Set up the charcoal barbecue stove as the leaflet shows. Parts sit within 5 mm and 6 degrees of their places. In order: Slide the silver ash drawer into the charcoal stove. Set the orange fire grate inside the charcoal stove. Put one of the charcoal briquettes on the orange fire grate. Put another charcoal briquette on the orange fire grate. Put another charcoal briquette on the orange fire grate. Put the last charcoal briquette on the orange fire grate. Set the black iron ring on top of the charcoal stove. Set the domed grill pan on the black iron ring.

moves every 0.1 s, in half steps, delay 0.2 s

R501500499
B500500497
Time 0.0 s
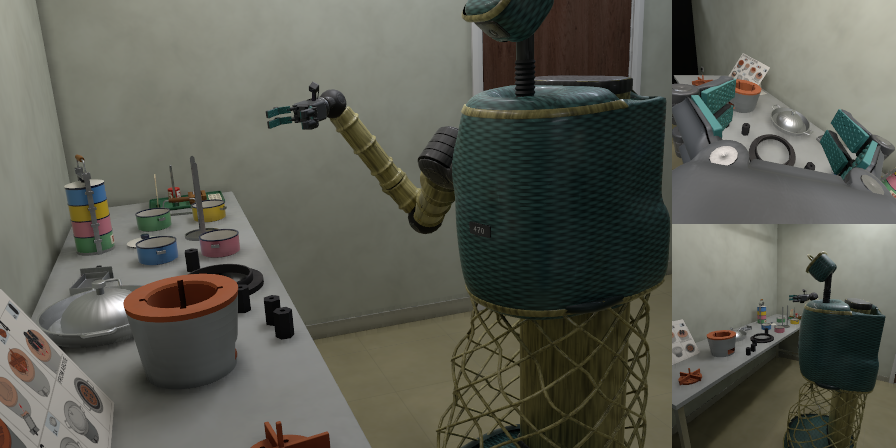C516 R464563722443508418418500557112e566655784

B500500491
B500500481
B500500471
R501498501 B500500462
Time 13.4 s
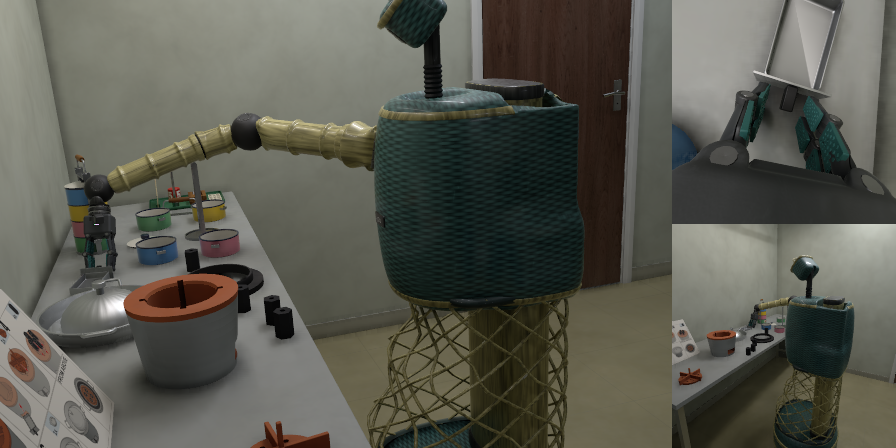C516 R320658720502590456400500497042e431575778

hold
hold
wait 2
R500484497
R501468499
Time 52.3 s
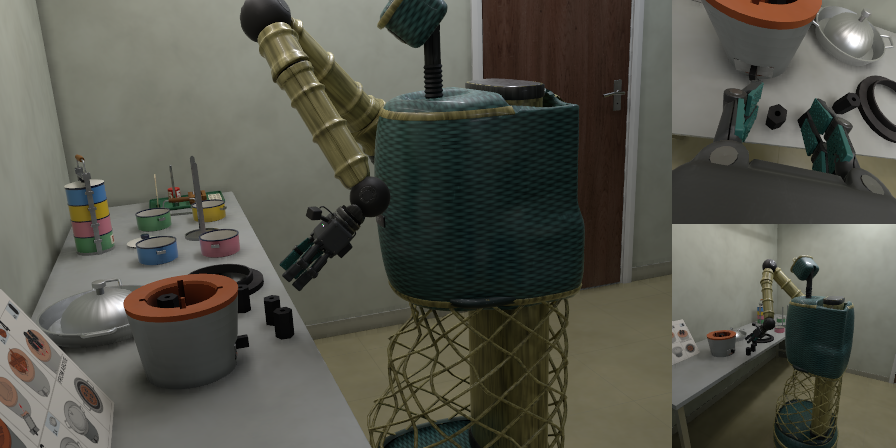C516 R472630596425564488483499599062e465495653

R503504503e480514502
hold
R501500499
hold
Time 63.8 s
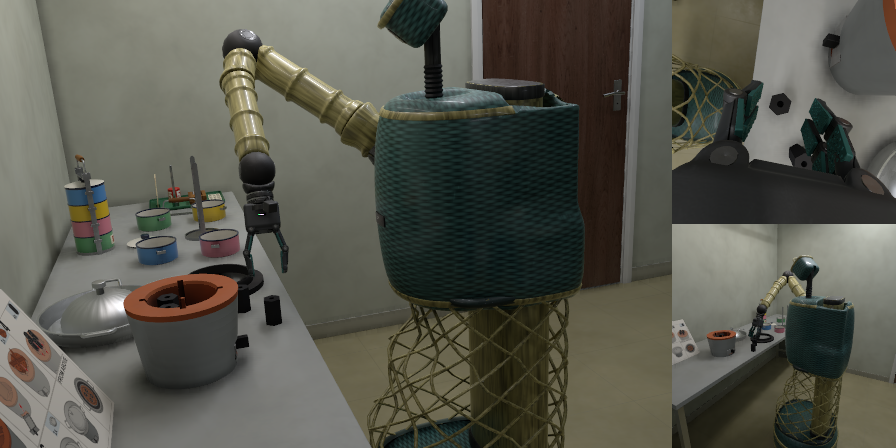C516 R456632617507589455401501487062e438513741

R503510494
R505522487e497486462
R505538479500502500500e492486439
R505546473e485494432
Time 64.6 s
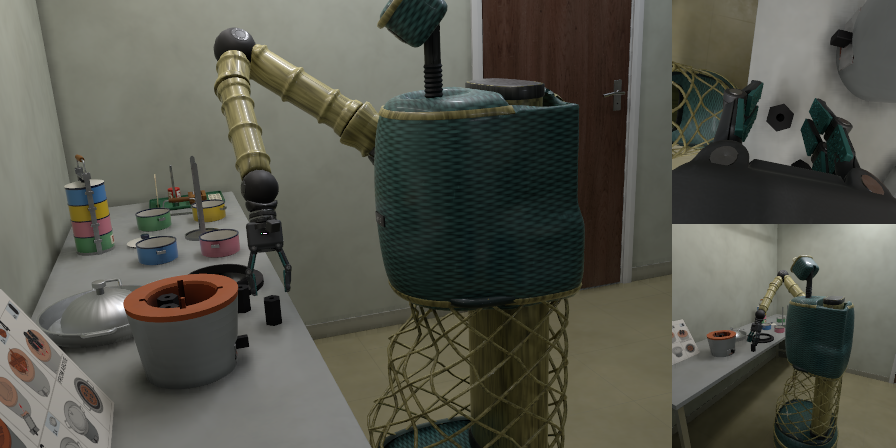C516 R457643611506589456401501488062e435512727

R502506496
hold
hold
hold
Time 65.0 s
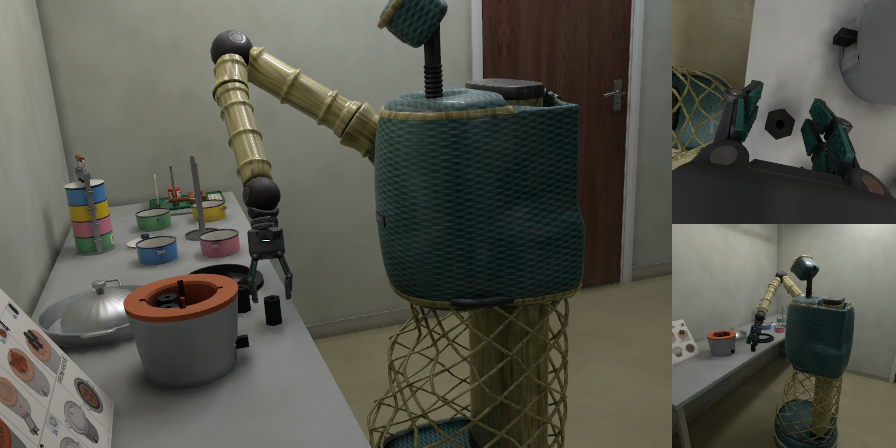C516 R457646610506589455401500488062e433514723

R500500500501500501460
R500500500500500500460
R500498500500500500460
R500498500500500500460
R500500500500500500490
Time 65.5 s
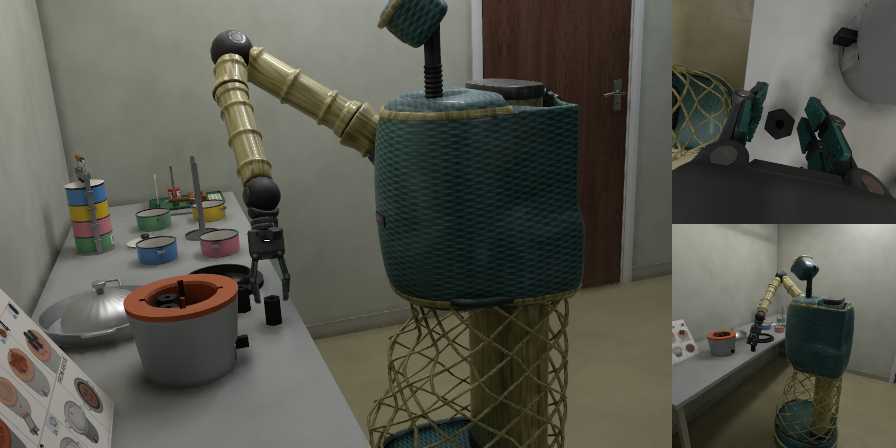C516 R457646610506589455401500488039e433514722

R500500500500500500490
R500500500500500500490
hold
hold
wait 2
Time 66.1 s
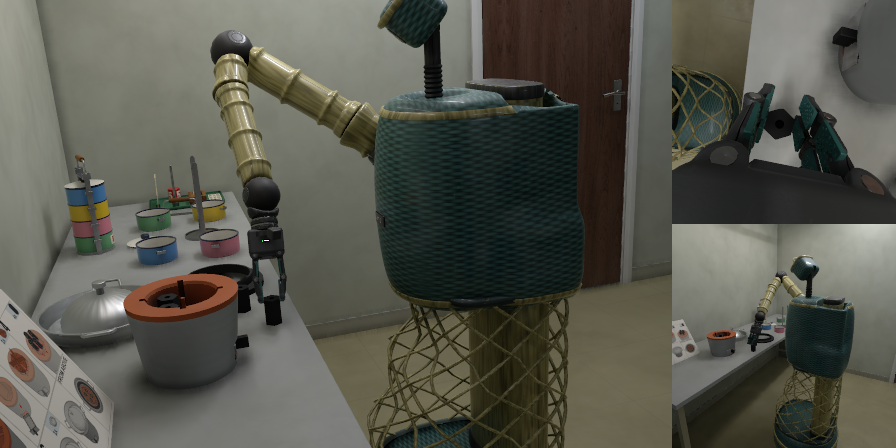C516 R457646610506589455401500488035e433514723

R501486499
R501472499
R499458496
R494444494500502500500
R486428485501508499500
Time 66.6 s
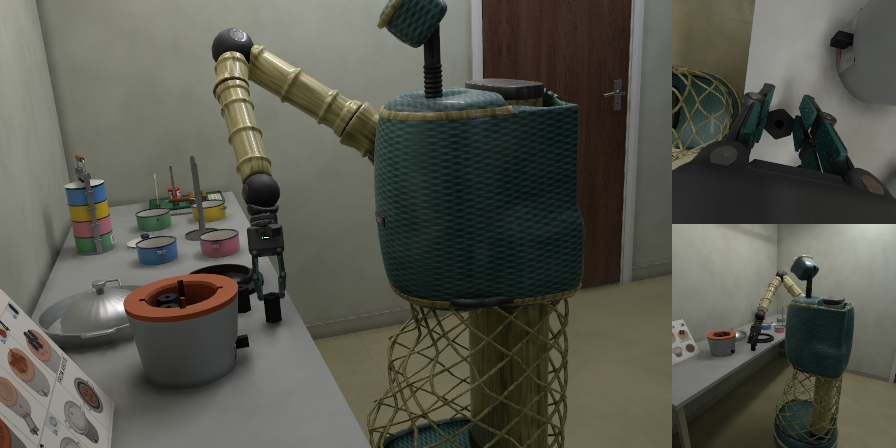C516 R457643610505589455401500488035e434512724

R481416477500512500500
R475408468500514500500
R471406467500514500500
R467408462500516500500
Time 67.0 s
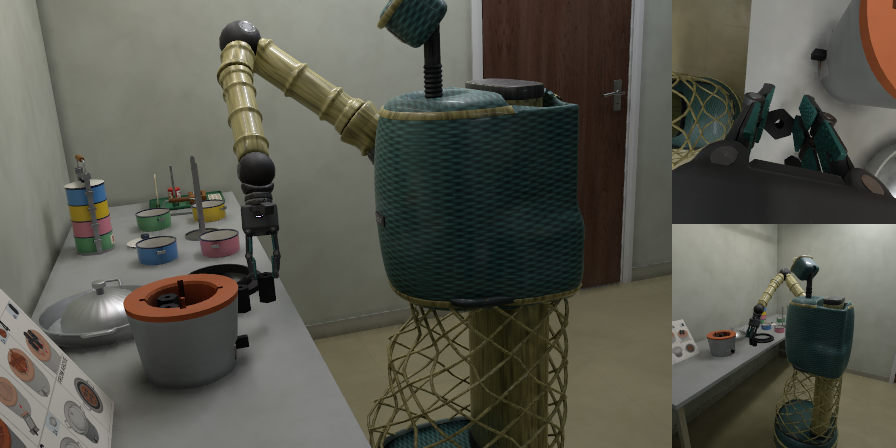C516 R454629607503589455400500493035e439507730

R460414458500516500500
R453424448500518500500
R446436438500518500500
R441460429499516501500
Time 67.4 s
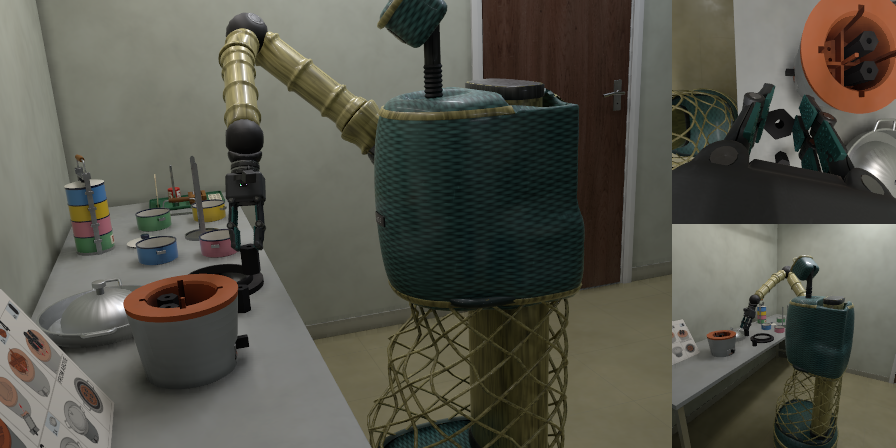C516 R447609599498590456400500505035e444502731

R435480426499516501500
R434494425499516501500e492496425
R440498431499514501500e493500426
R455500444499510501500e494502442
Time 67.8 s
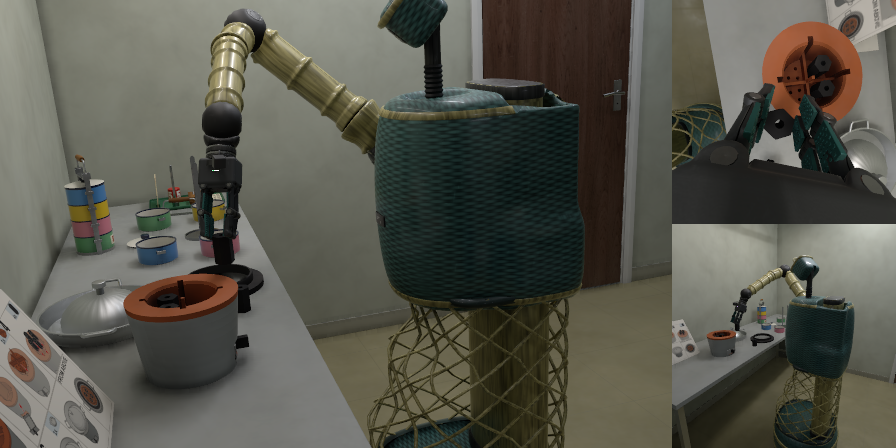C516 R432599582492590457402501519035e442501716

R467502462499508501500
R479500478
R489500488
hold
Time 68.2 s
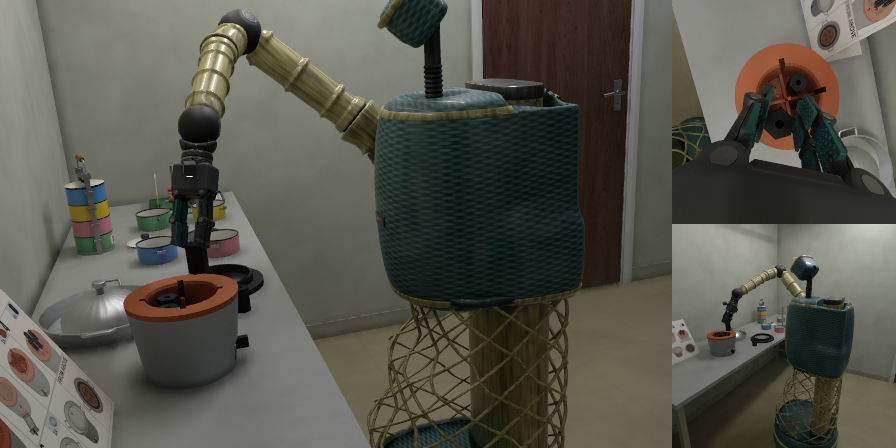C516 R424599572489590457403500525035e441501708

hold
hold
hold
hold
R499510499501502501500
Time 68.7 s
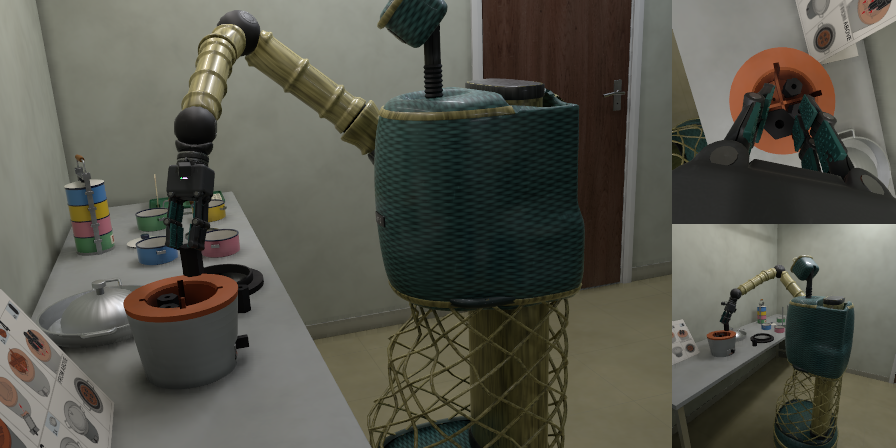C516 R422600571488589457403500526035e441502706

R499520499
R501528499
R501532499
R500534500
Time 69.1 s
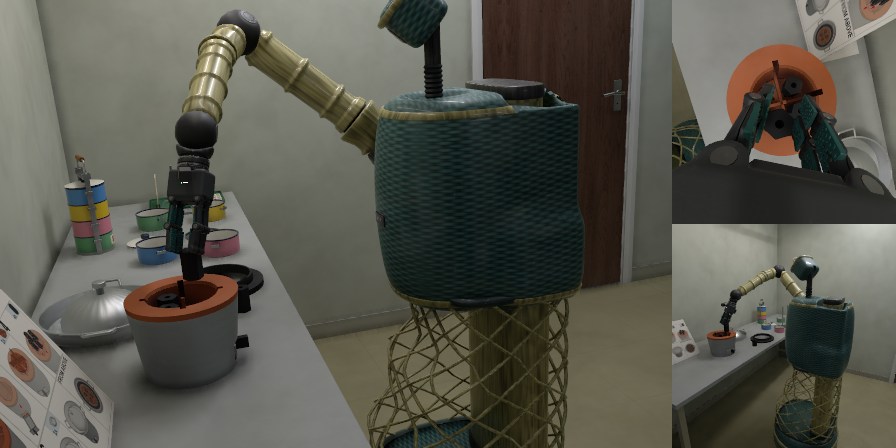C516 R422602570487590457404499527035e441502705

R500536500
R500542500
R501548499
R501554499
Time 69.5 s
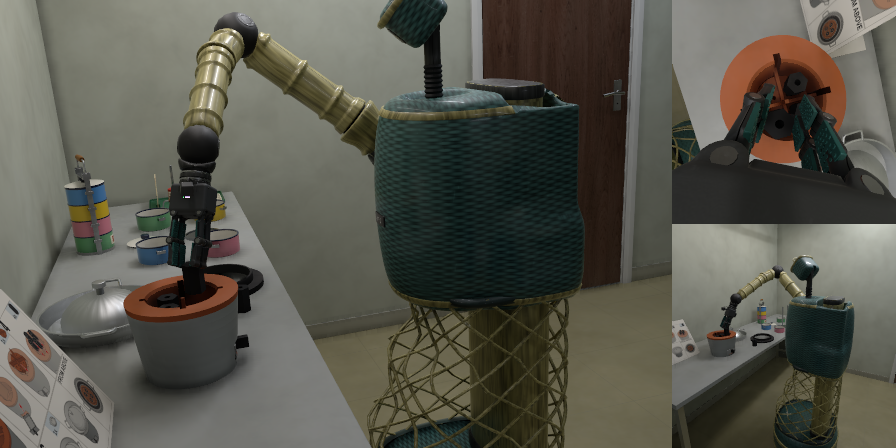C516 R422611570488590457404499527035e439504701

R501552499
R500542500e498504477
R500528500
R501518501
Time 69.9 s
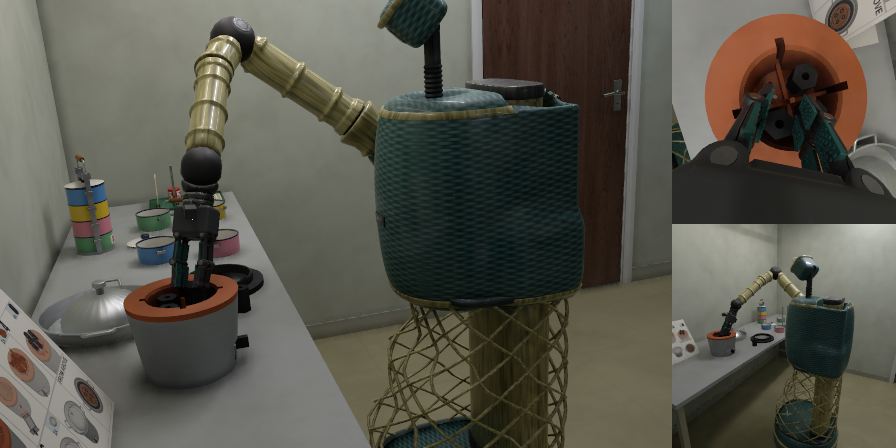C516 R422621570488590457404499527035e438506697

R501512501
R500506500
hold
hold
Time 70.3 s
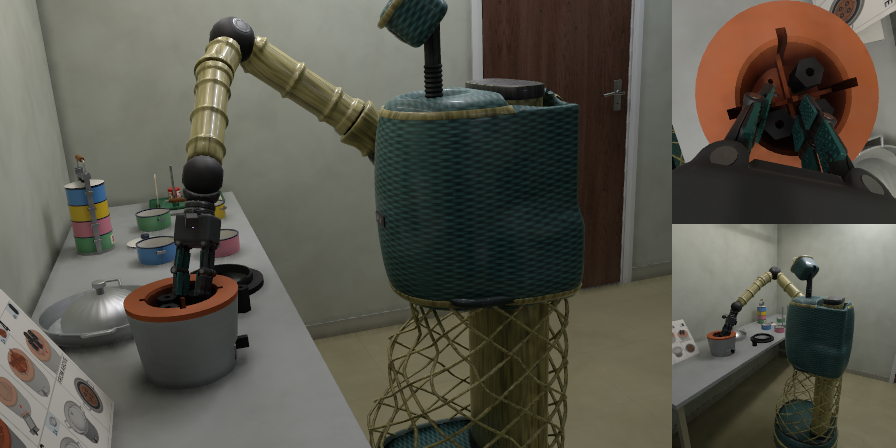C516 R422625570487589457404499527035e438506695

R500504500501500499510
R500504500501500499506
hold
hold
hold
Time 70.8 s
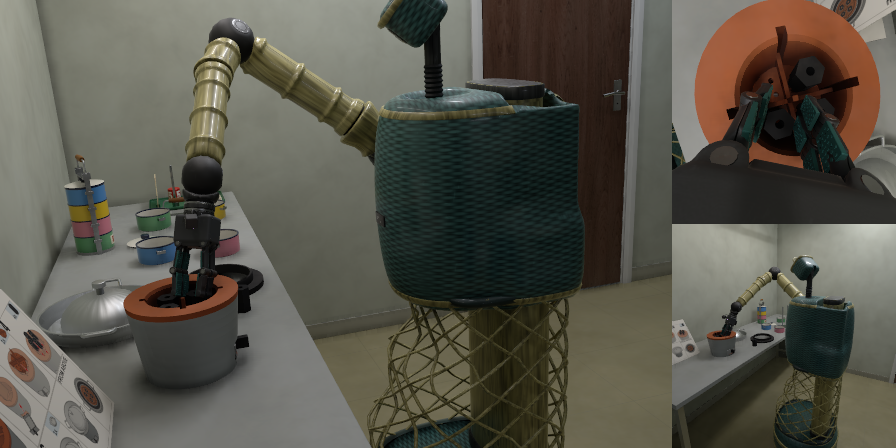C516 R422625570488590457404500527042e437507695

hold
R501486499
R501472499
R501456501
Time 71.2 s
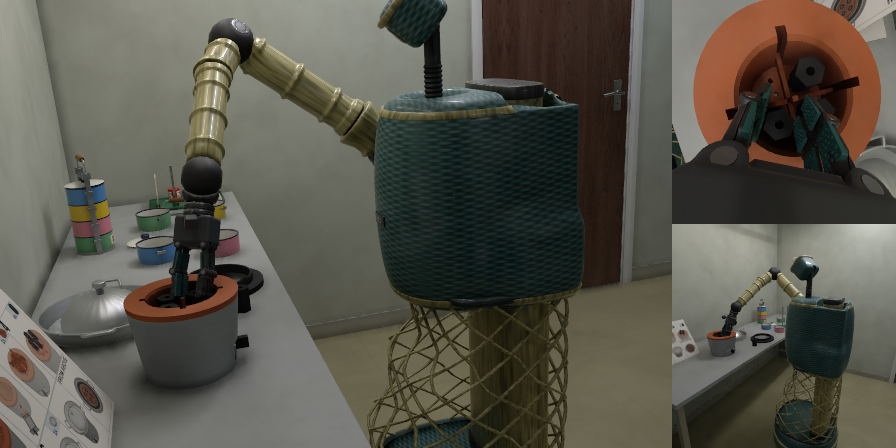C516 R422625570488590458404500527041e437507695

R501446504
R504438513500504500500
R508438528500508500521
R514456544500520500500e552444528
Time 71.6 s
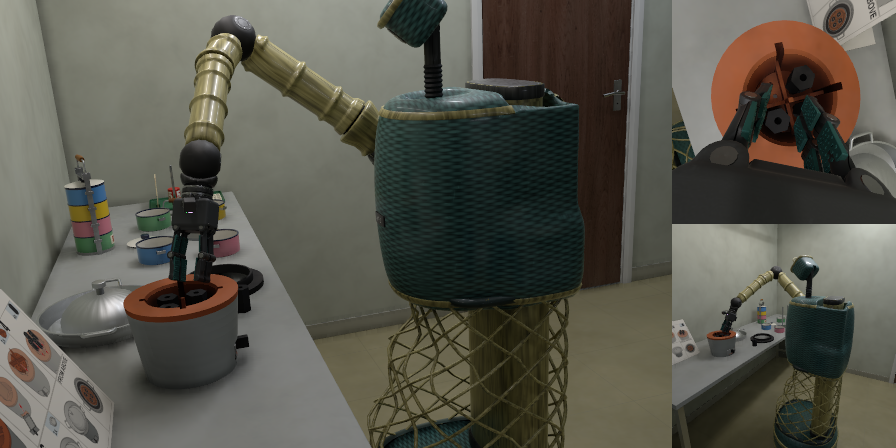C516 R422615571488590458404500527041e438505699

R514478556500532500500
R517494558500536500500
R515502557500536500500
R514506558500536500500
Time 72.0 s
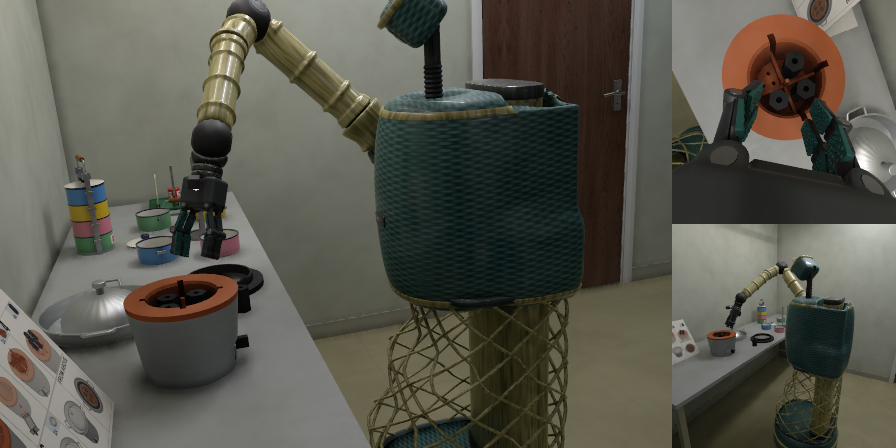C516 R425607581480589460410500543062e449494705

R514508558501538501500
R514510558503538500500e589440463
R515514557503538500500e587448456
R514518556501536499500e585456450
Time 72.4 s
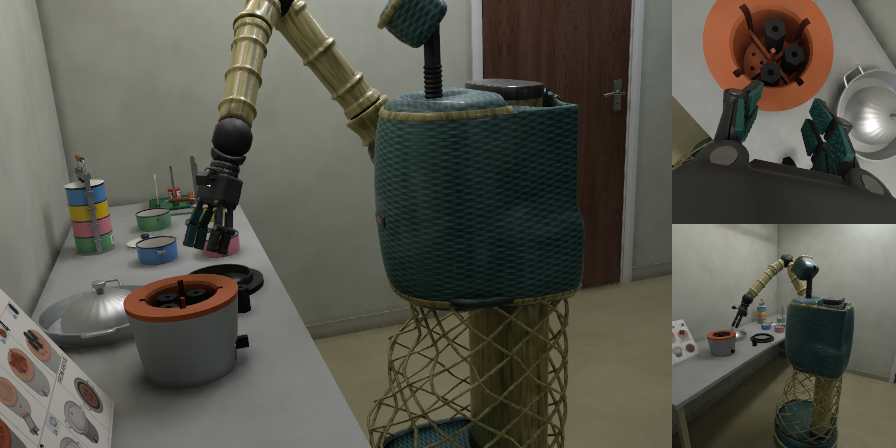C516 R428609596469589468428500569062e471476700

R515522557500536500500e584462443
R516524554501538501500e582470436
R516528551503538500500e580478427
R514530550501536499500e576486423
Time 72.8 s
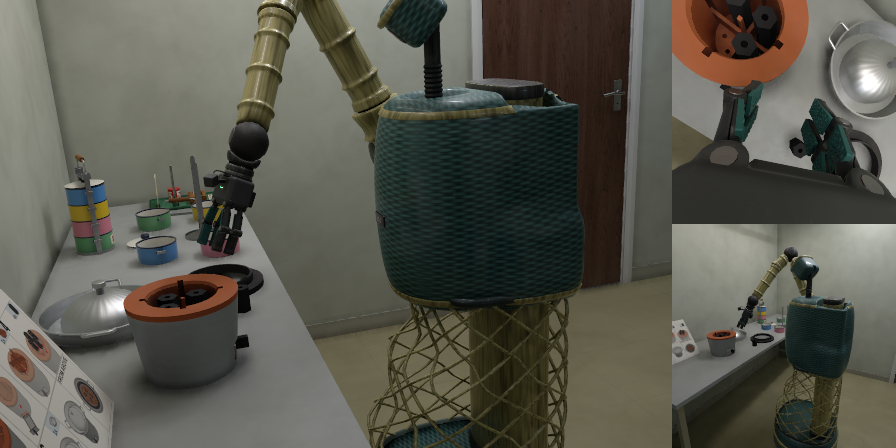C516 R431612606462589476446500584062e485470692

R514532550500536500500e555494434
R513534551500538500500e527502455
R511536550500538500500e499508476
R511536550501538499500e479510490
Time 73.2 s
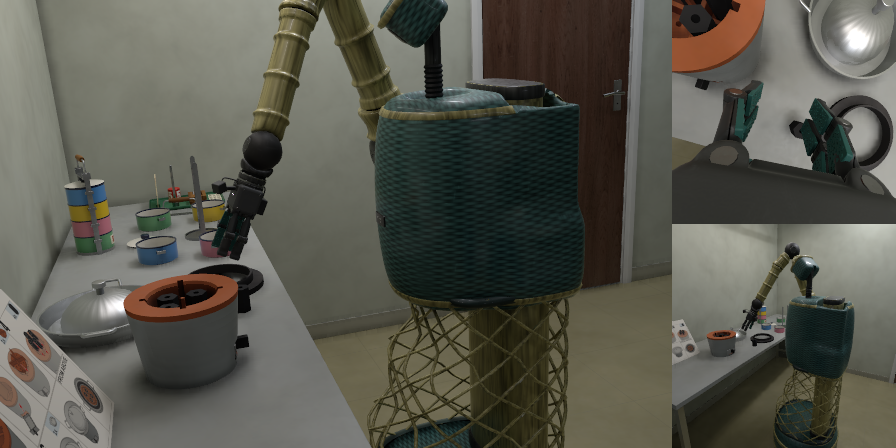C516 R434619617457589487471500596062e500466677

R513538546503536500500e463512499
R513538543501534501500e455516502
R510534540500532500500e455516504
R509524530500524500500e460512507
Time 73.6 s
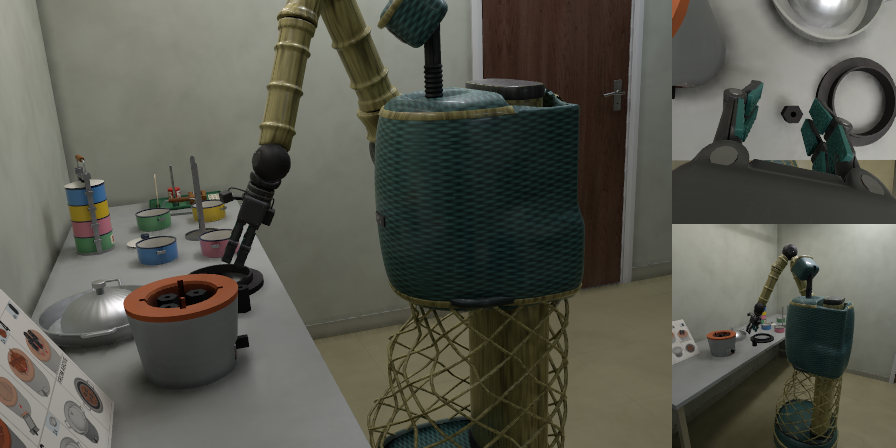C516 R437627628455589500498499600062e497468673

R507518519500516500500e470510506
R505512511500510500500e483508502
R501506507500506500500
hold
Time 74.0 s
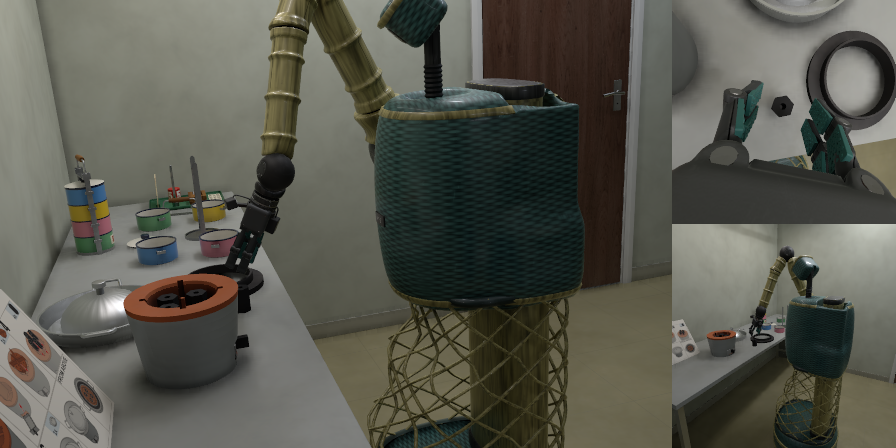C516 R438632634455589507514500599062e489471675

R501500501501502499500
hold
R500500500500500500500
hold
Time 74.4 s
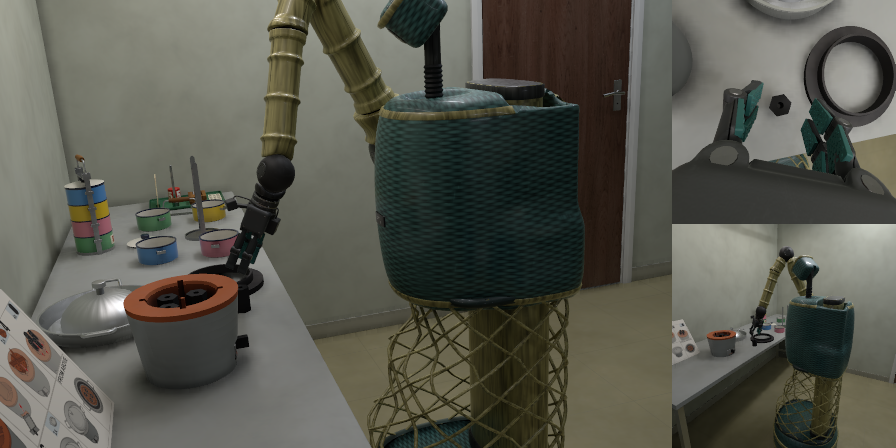C516 R438632634456589508517499599062e488471675

R501500499
hold
hold
R494510500
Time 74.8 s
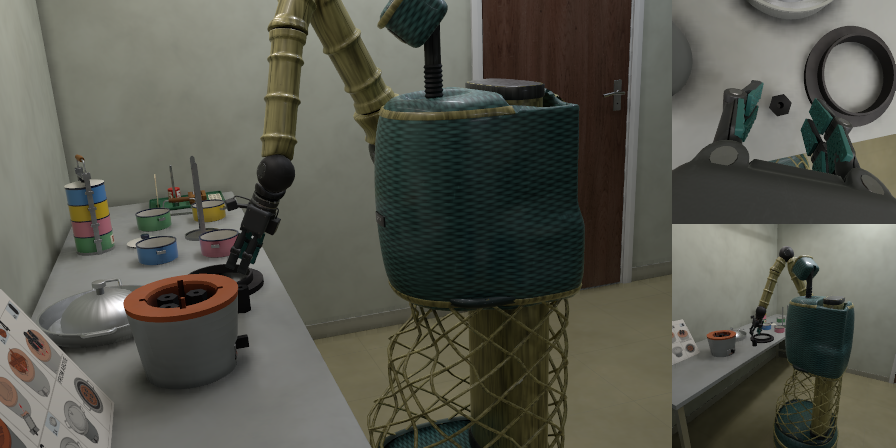C516 R439632634456589508517499599062e488471675

R490522501500502500500
R483538502500504500500
R477546502500504500500e448532477
R479544504e428538502
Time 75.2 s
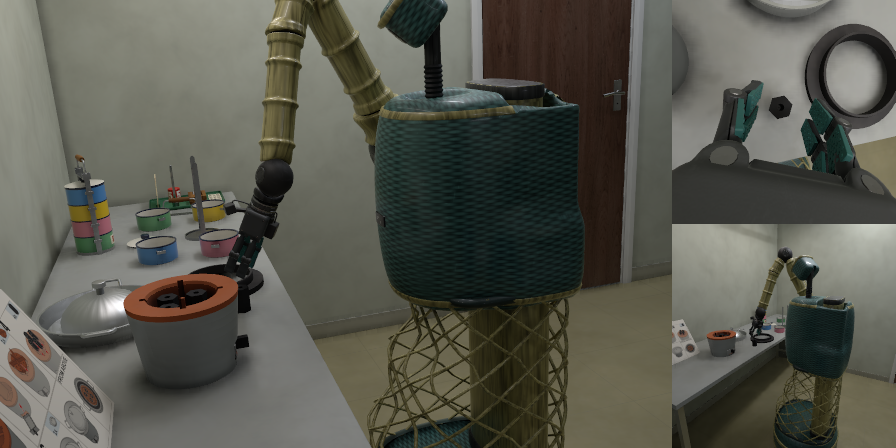C516 R437636634456589509518499598062e487473672

R480538505500502500500e439532505
R487526504e468522498
R494512500
R499504499
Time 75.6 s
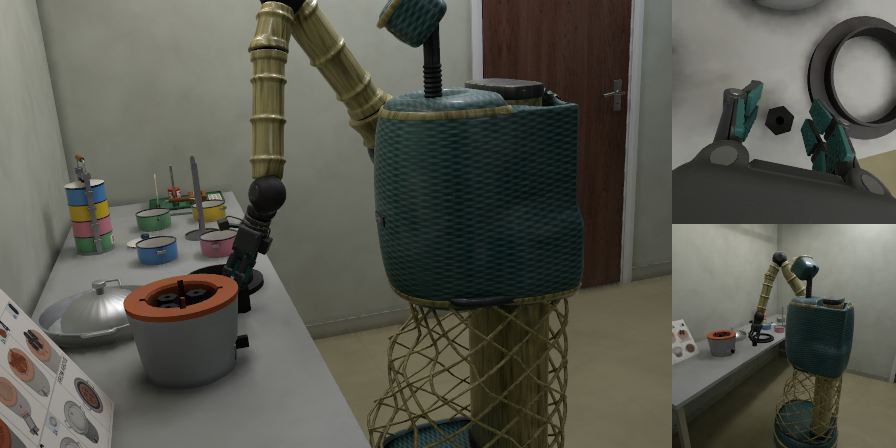C516 R432645635457590510520499598062e473481670

hold
hold
hold
R500498500500500500460
